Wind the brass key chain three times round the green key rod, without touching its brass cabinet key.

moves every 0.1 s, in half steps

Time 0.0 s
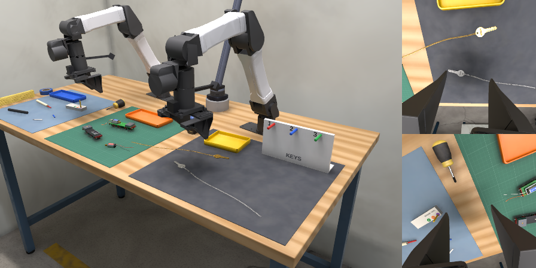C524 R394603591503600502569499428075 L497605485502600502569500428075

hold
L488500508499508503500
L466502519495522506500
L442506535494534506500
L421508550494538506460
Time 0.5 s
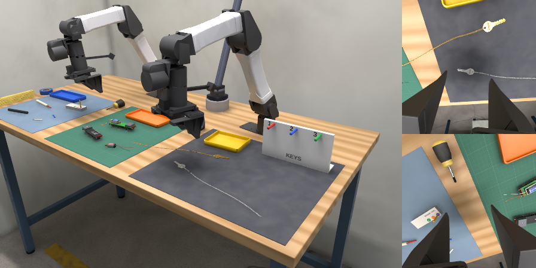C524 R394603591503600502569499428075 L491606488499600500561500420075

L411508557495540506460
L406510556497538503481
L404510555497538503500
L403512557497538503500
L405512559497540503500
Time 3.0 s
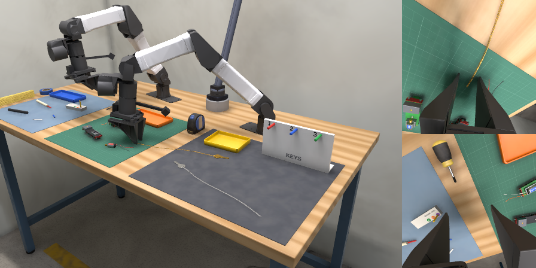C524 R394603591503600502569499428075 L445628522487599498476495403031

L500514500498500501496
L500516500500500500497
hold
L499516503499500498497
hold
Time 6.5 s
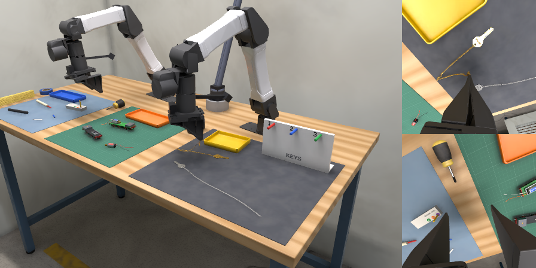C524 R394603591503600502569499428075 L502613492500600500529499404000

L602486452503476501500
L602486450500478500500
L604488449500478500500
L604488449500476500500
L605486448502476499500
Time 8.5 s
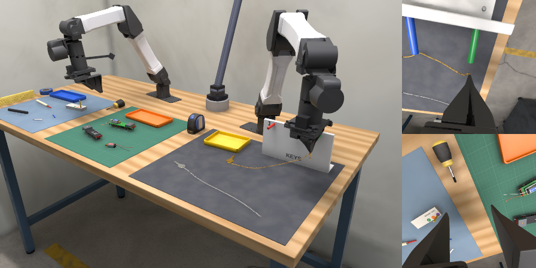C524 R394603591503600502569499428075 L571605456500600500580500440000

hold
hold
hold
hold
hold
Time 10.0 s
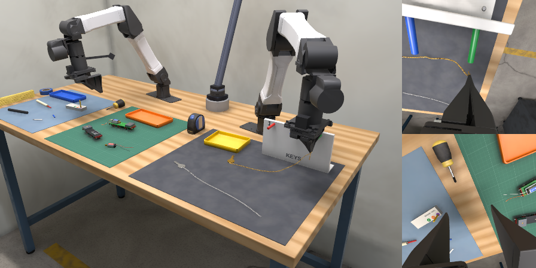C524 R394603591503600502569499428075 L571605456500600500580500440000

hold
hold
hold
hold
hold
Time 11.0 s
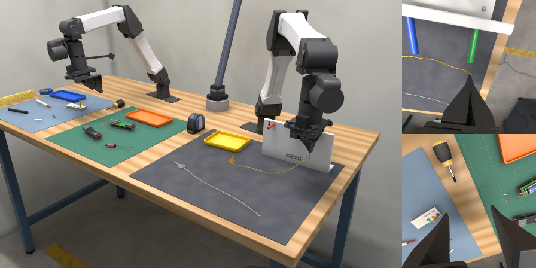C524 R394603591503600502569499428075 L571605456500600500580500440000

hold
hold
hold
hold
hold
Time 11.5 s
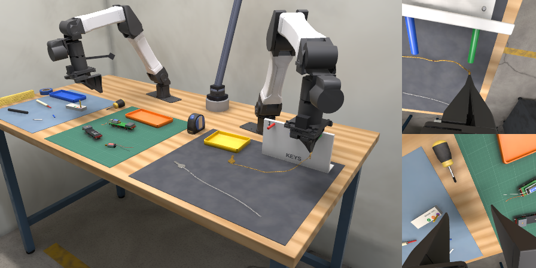C524 R394603591503600502569499428075 L571605456500600500580500440000

hold
hold
hold
hold
hold
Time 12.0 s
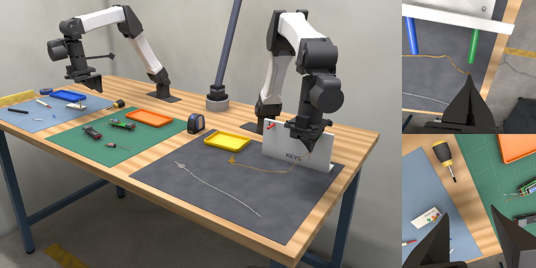C524 R394603591503600502569499428075 L571605456500600500580500440000

hold
hold
hold
L526504511507500502500
L550506520511500503500
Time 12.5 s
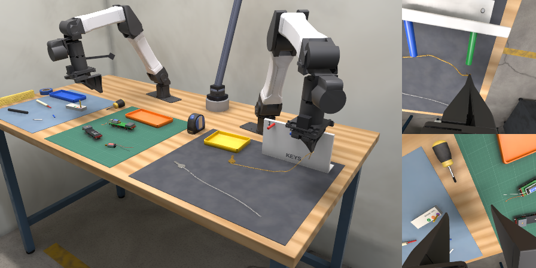C524 R394603591503600502569499428075 L574605457500600502580502440000

L561500527509498503500
L551490530
L538476536496500499500
L528460542489502497500
L516434539479502494500
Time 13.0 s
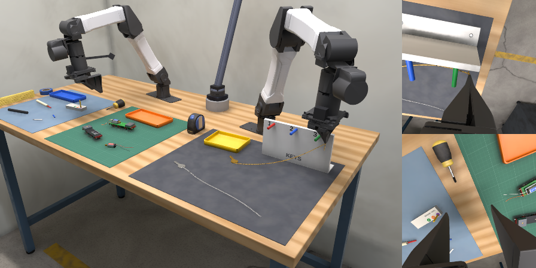C524 R394603591503600502569499428075 L584600465500600501580500440000

L510416532472500490500
L506406534469500489500
L504406541469500487500
L495414544471500488500
L480432544476500491500
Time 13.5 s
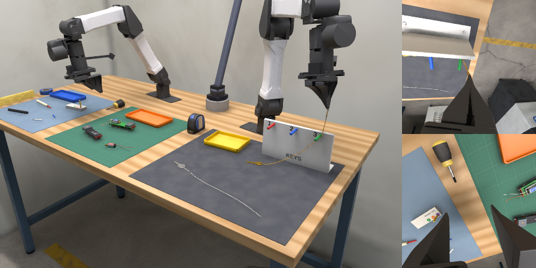C524 R394603591503600502569499428075 L583579473509597476579478443000

L463484535496500499500
L445536525515500508500
L443580511529500512500
L451598503533500513500
L463600497533500511500
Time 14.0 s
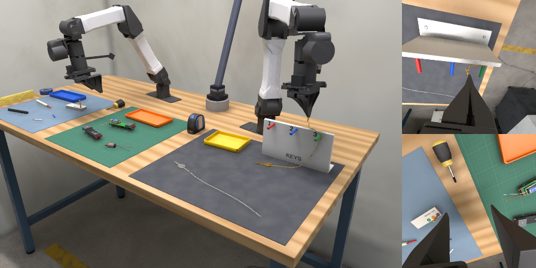C524 R394603591503600502569499428075 L572591476503599490580492441000

L474598491534500508500
L478592482533500506500
L479584473533500506500
L487566458531500505500
L503548442522500504500
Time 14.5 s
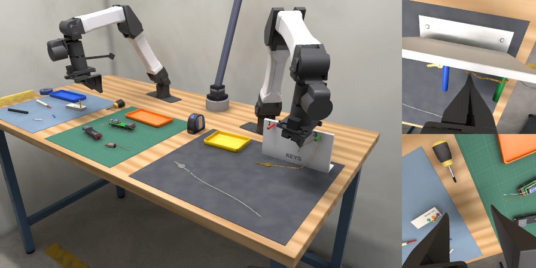C524 R394603591503600502569499428075 L569610470498599516580511441000

L530528434507500502500
L552512438494500502500
L566494450488498502500
L568480469485498500500
L560462496485500498500
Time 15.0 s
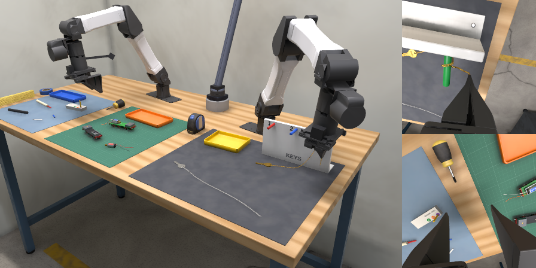C524 R394603591503600502569499428075 L581609458498600509580507441000

L548446521484500497500
L535424531479500494500
L519410534474500491500
L501402537471502488500
L486406544472502490500
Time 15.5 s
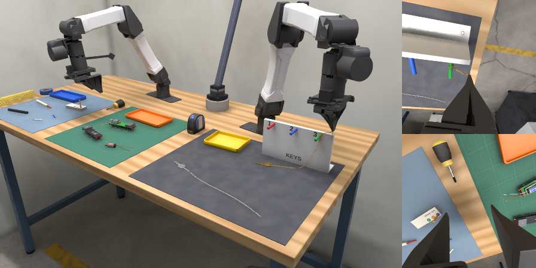C524 R394603591503600502569499428075 L586591465504599489580490440000

L471422549477500493500
L454448548482500495500
L439492540498500501500
L437534534513500507500
L447572517526500509500
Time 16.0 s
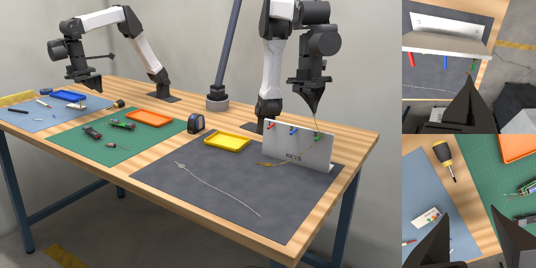C524 R394603591503600502569499428075 L574587474503599485580488441000

L458592507532500509500
L467596487536500508500
L474592470535500506500
L488578455531500505500
L504558446522500504500
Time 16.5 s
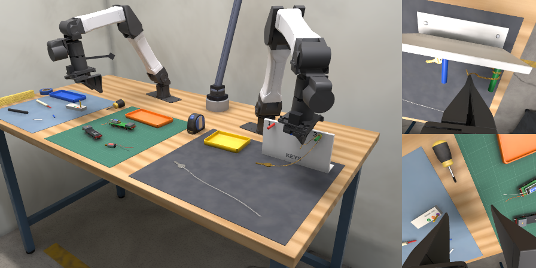C524 R394603591503600502569499428075 L570607468498599511580508441000

L526532444507500502500
L546514446496500501500
L557494461492498500500
L556480477490500501500
L547466496487500500500
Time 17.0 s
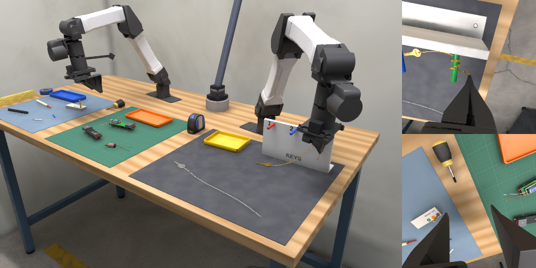C524 R394603591503600502569499428075 L580607459498600508580506440000

L538452515484500497500
L522436525479500494500
L509426531477500493500
L489428533479500494500
L474440537484500495500
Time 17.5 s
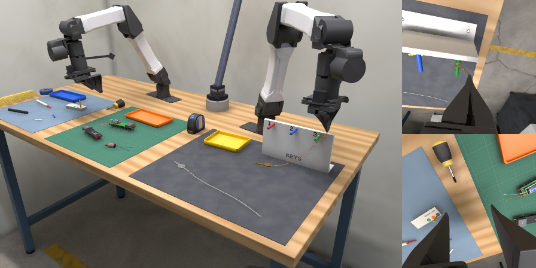C524 R394603591503600502569499428075 L582592465502600492580493441000

L461466537491500499500
L452492534498502501500
L453518525509500501500
L460536519518500503500
L471550507518500503500
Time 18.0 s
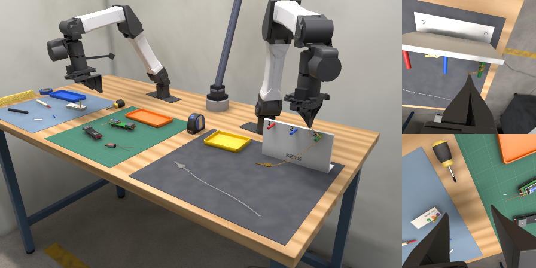C524 R394603591503600502569499428075 L572595470500600497580498440000

L480560498518500503500
L493560492520500504500
L503552489520498504500
L500534494516500503500
L494520500
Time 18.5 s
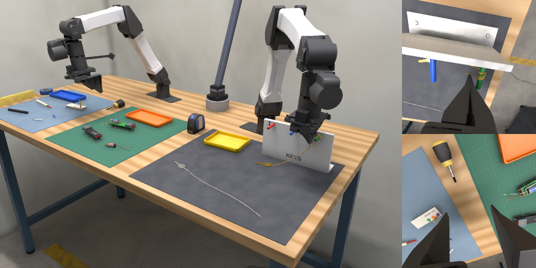C524 R394603591503600502569499428075 L573604468501600507580503440000

hold
hold
hold
hold
hold
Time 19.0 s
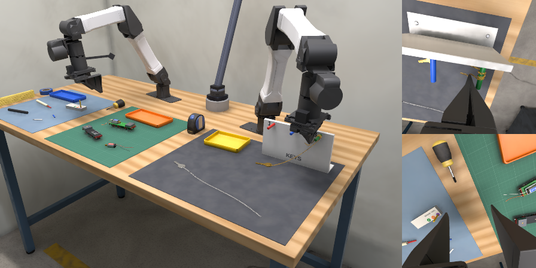C524 R394603591503600502569499428075 L573604468501600507580503440000

hold
hold
hold
hold
hold
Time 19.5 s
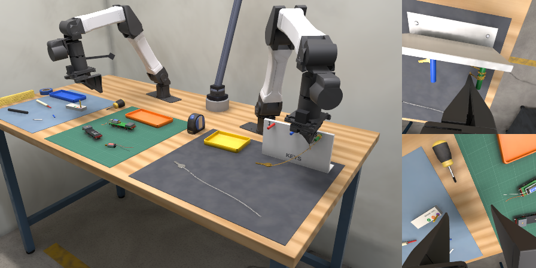C524 R394603591503600502569499428075 L573604468501600507580503440000

hold
hold
hold
hold
hold
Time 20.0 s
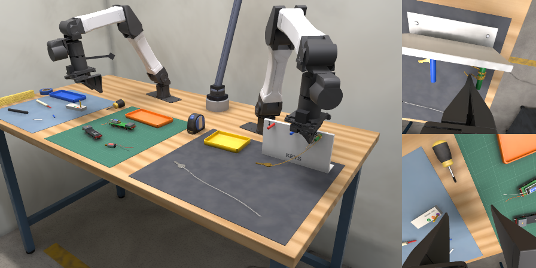C524 R394603591503600502569499428075 L573604468501600507580503440000

hold
hold
hold
hold
hold
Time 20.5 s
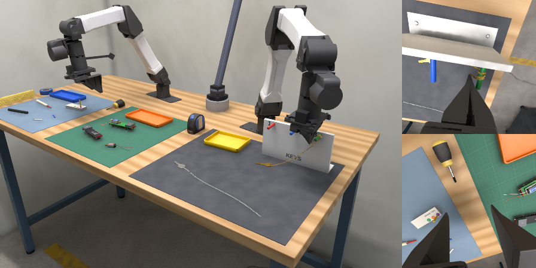C524 R394603591503600502569499428075 L573604468501600507580503440000

hold
hold
hold
hold
hold
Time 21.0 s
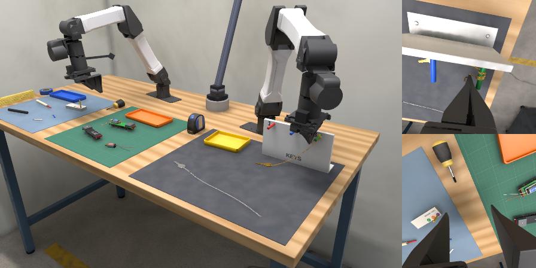C524 R394603591503600502569499428075 L573604468501600507580503440000

hold
hold
hold
hold
hold
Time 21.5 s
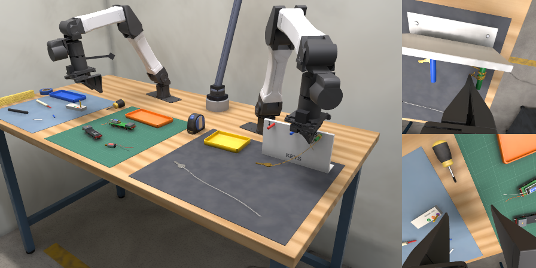C524 R394603591503600502569499428075 L573604468501600507580503440000

hold
hold
L486514502506500506513
hold
hold
